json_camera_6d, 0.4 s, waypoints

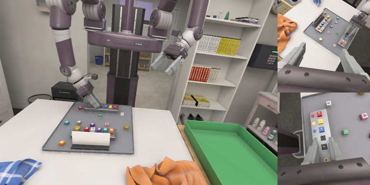R -224 60 788, 49 78 38, 7 40 -91, 29. L 100 -106 657, -68 73 -6, -49 -39 78, 94. Base. Camera 433, 13 -91 -39
{"right": {"position": [-0.224, 0.060, 0.788], "rotation": [0.867, -0.477, -0.141, 0.071, 0.398, -0.914], "gripper": 0.029}, "left": {"position": [0.100, -0.106, 0.657], "rotation": [-0.549, -0.555, -0.625, -0.491, -0.392, 0.778], "gripper": 0.094}, "base": [0.000, 0.000, 0.000]}

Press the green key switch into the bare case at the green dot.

{"right": {"position": [-0.221, 0.052, 0.783], "rotation": [0.867, -0.477, -0.141, 0.071, 0.399, -0.914], "gripper": 0.029}, "left": {"position": [0.100, -0.107, 0.657], "rotation": [-0.548, -0.556, -0.625, -0.490, -0.392, 0.779], "gripper": 0.094}, "base": [0.000, 0.000, 0.000]}
